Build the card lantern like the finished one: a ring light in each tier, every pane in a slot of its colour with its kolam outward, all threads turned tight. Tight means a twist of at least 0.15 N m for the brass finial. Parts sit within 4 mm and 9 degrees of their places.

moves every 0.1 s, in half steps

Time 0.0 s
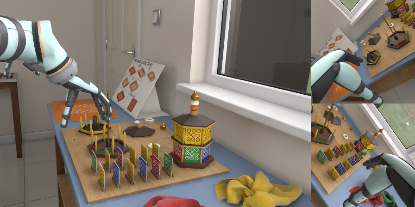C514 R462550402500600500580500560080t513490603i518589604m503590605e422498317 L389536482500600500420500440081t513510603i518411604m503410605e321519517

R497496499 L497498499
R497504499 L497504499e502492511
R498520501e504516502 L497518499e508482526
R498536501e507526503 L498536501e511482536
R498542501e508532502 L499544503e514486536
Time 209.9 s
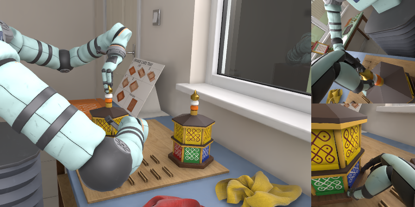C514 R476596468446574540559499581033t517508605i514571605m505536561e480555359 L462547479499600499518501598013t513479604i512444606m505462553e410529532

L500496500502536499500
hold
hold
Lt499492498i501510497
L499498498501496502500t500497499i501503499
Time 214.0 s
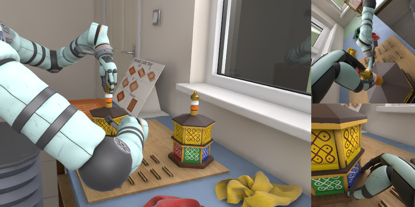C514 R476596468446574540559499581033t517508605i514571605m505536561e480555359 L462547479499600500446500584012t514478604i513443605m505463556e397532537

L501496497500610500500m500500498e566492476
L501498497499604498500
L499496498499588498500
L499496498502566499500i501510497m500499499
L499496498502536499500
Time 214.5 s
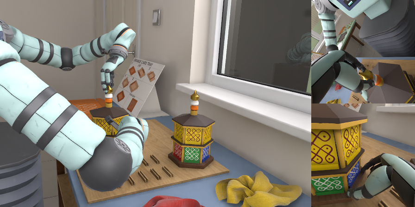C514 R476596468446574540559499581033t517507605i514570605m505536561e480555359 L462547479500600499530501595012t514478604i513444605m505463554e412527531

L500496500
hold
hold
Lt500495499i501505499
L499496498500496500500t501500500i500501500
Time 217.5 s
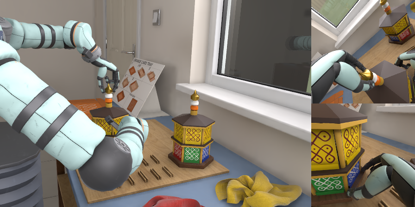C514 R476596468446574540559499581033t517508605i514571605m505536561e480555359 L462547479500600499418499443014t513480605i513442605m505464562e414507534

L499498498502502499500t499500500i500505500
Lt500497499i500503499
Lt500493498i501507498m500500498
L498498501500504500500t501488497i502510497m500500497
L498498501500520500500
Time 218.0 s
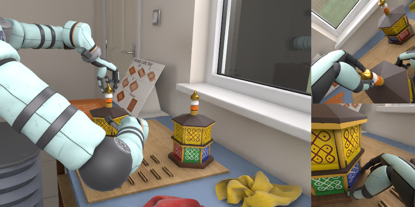C514 R476596468446574540559499581033t517508605i514571605m505536561e480555359 L462547479500600500416500446012t513478604i513444605m506464560e413507534

L499498498500542500500i501511497m500500497e462558515
L499498498498572501500m500500497
L497498499498596501500
L498498501500606500500m500500497
L500498500501608497500e447554503
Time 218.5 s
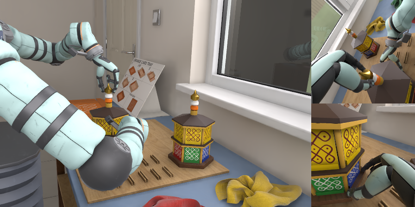C514 R476596468446574540559499581033t517508605i514571605m505536561e480554359 L462547479499600500403499522012t514478604i512443605m506463556e397524539

L500498500499608498500
L500498500500608500500m500500498e501530490
L500498500500610500500
L499496498500610500500e547508481
L499496498500608500500t498490497m500499499
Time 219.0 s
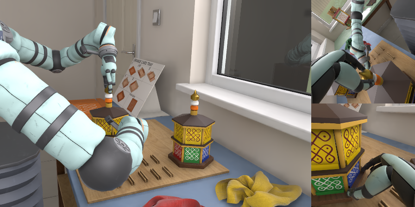C514 R476596468446574540559499581033t517508605i514571605m505536561e480555359 L462547479500600500459500591012t514478604i512443605m506463553e399531536

L501496497500606500500
L501496497500588500500
L500496500500566500500
L500496500502536499500
L499496498502512499500
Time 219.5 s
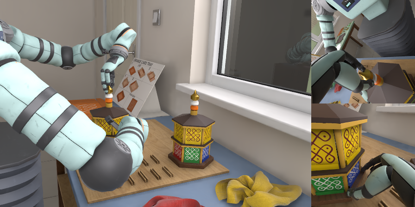C514 R476596468446574540559499581033t517508605i514571605m505536561e480555359 L462547479500600499528501596012t514478604i512444605m506463553e411526532

hold
hold
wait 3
L501494497
hold
hold
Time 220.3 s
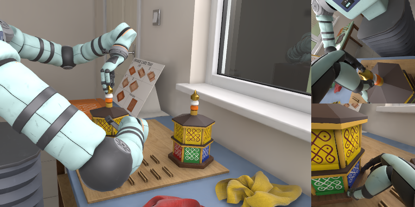C514 R476596468446574540559499581033t517508605i514571605m505536561e480555359 L462547479500600500529500596013t513478604i512444605m506463553e411526532

hold
Lt499495499i501505499
L499496498500496500500t501500500i500501500
L499496498500478500500t500501500i500499500e489512502
L499496498501458502500t500501500i500498500
L500496500501430502500t500501500i500497500
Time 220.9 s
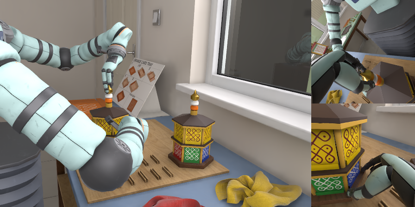C514 R476596468446574540559499581033t517508605i514571605m505536561e480555359 L462547478499600500506500600016t513481604i512442605m506462553e409528533

L498498501500404500500t500502500i500497500e439522521
L497500499500396500500t500504500i500495500m500501504
L499498498500396500500m500501506e447502518
L500498500500394500500m500501506
L500498500500394500500m500500505e480478513
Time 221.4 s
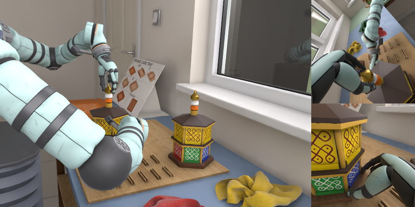C514 R476596468446574540559499581033t517508605i514571605m505536561e480554359 L462547479499600500419499559022t513485604i512437605m506464559e394529538

L499498498502394499500m500500504
L501498497502392499500
L502498499499392498500e561454491
L502496499499396498500
L502496499500414500500
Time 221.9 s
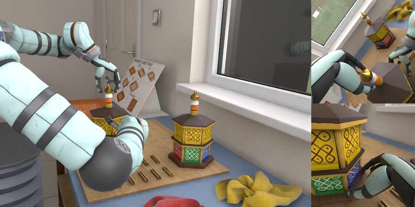C514 R476596468446574540559499581033t517508605i514571605m505536561e480555359 L462547478500600500406500466022t513485604i512436605m506464562e405516538

L500494500502434499500
L500496500500464500500
L500496500500488500500
hold
hold
hold
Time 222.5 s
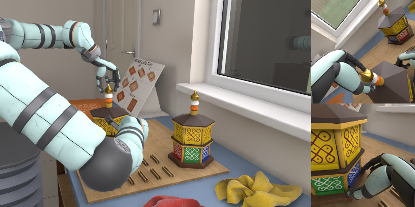C514 R476596468446574540559499581033t517508605i514571605m505536561e480555359 L462547479500600500416500446022t513485604i512436605m506464562e413507534

hold
L499500498
hold
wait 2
L500498500498500501500t499495500i500505500
L500500500
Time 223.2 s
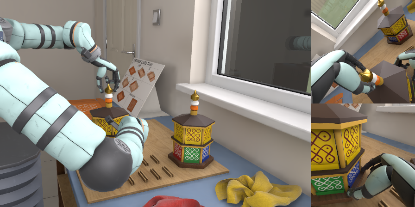C514 R476596468446574540559499581033t517508605i514571605m505536561e480555359 L462547478500600500416499446019t513483604i512439605m506464562e413507534

Lt500495500i500505500
Lt500496500i500505500
Lt500496500i500505500
L498498501500502500500t500496500i500501500
Lt501498499i501504499
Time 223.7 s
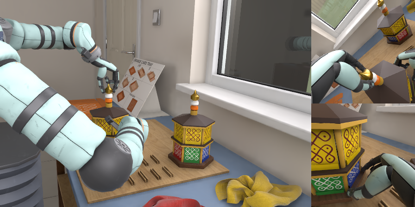C514 R476596468446574540559499581033t517508605i514571605m505536561e480555359 L462547479500600500416499446013t513479605i512442606m506464562e413507534

L500498500500504500500t500494498i501508498m500500498
L500498500500520500500t501490497i502512496m500500497e481534508
L499498498500542500500i501511497
L497498499500572500500t500490498m500500497
L497498499499596498500m500500497
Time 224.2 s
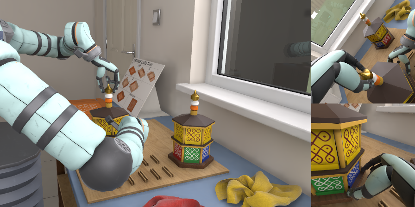C514 R476596468446574540559499581033t517508605i514571605m505536561e480555359 L462547478499600500401499485012t513478604i512443605m506464558e405517537

L497498499499606498500
L500498500499608498500i502511497m500500497e450548504
L500498500499610498500
L500496500499608498500e504530488
L502498499498608501500m500499498
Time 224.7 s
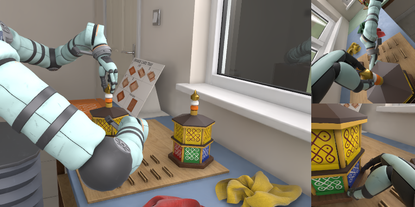C514 R476596468446574540559499581033t517508605i514571605m505536561e480555359 L462547479500600500436500577012t514478604i513443605m506464555e394529538

L499498498498608501500
L499496498500610500500e561498477
L501496497500606500500
L501496497500588500500
L499496498500566500500
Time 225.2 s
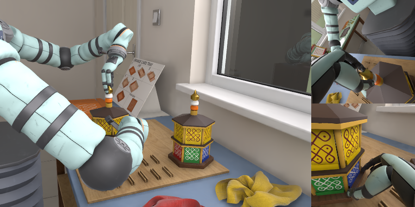C514 R476596468446574540559499581033t517508605i514571605m505536561e480554359 L462547479500600500522500598012t514478604i513444605m506463553e409527533

L499496498500536500500
L500496500500512500500
L500496500
hold
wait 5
Lt499495499i501506499
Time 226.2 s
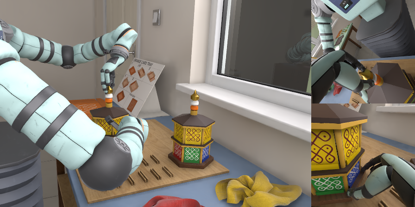C514 R476596468446574540559499581033t517508605i514571605m505536561e480554359 L462547479500600499532501595012t514478604i513444605m506463553e412526531

L500494500500496500500t501500500i500501500
L500494500500478500500t500501500i500499500
L499496498500458500500t500502500i500499500
L499498498501430502500t500502500i500498500e456524517
L500498500501406502500t500502500i500497500
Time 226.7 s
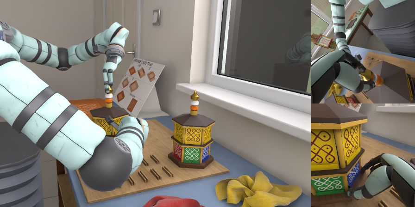C514 R476596468446574540559499581033t517508605i514571605m505536561e480555359 L462547479499600500490500600017t513481605i513441605m506463553e406528534

L500498500500396500500t500505500i500495500m500501503
L498498501500394500500m500501506e442502521
L497498499500394500500t499503500m500501506
L499498498500394500500m499500505e477480513
L502498499500394500500m499500503
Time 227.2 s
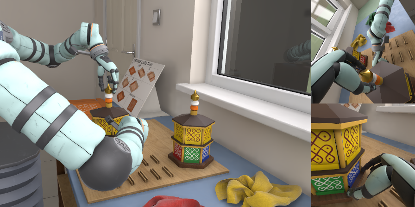C514 R476596468446574540559499581033t517508605i514571605m505536561e480555359 L462547479499600500411499545023t513485605i513436605m505464560e393526540

L502498499500394500500m500500502e531466499
L502498499500392500500
L502496499502396499500
L502496499502412499500
L500496500500434500500m500499501
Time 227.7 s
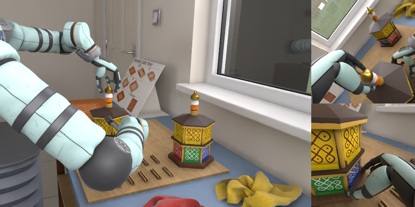C514 R476596468446574540559499581033t517508605i514571605m505536561e480555359 L463547479500600500410500457023t513485605i513436605m506464562e408512537

L500496500500464500500
L499496498500488500500
hold
hold
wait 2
L500500500
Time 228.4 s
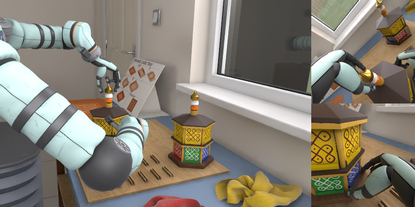C514 R476596468446574540559499581033t517508605i514571605m505536561e480555359 L462547479500600500414500448023t513485605i513436605m505463563e412507535

hold
L499500498
hold
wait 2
Lt500495500i500506500
L500496500
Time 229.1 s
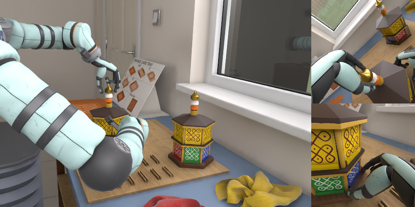C514 R476596468446574540559499581033t517508605i514571605m505536561e480555359 L462547479500600500414500448022t513485605i513437606m505463563e412508535

Lt500495500i500506500
Lt500495500i500506500
L497498499500502500500t500495500i500506500
Lt500499500i500502500
Lt500496499i501506498m500500499
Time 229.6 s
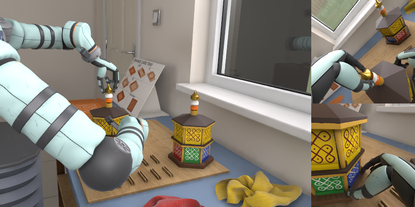C514 R476596468446574540559499581033t517508605i514571605m505536561e480555359 L462547479500600500414500449014t513479605i513443606m506463563e412508535

L500498500500504500500t500492498i501510497m500500497
L500498500499522498500t501490497i502513496e480534506
L499498498499542498500m500500497
L497498499500572500500t500489497i502512497m500500497
L497498499500596500500e424568519
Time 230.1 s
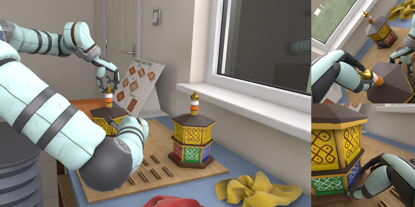C514 R476596468446574540559499581033t517508605i514571605m505536561e480555359 L463547479499600500402499479012t513479604i513444605m506463559e403517538

L497498499500606500500m500500497
L500496500499608498500
L500496500499608498500e478534495
L500498500499608498500m500500498
L499498498500610500500e532518484
